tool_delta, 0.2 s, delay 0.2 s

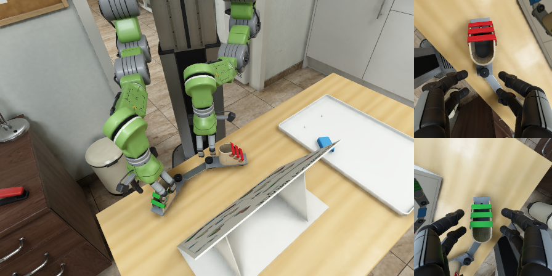R -212 614 393, 1 100 0, -89 1 46, 66, tips 18 -41 147, 18 41 146, -18 41 146, -18 -41 146. L -55 613 552, -1 100 0, -5 0 -100, 54, tips 18 35 146, 18 -35 146, -18 -34 146, -18 34 146. Base. Camera 713, -7 72 69, 100 10 0

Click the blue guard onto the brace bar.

R556506476499500500501t500500500i500500500m500501500r500500500 L598493493501501455499t500500500i500500500m500501500r500501500 B500500500
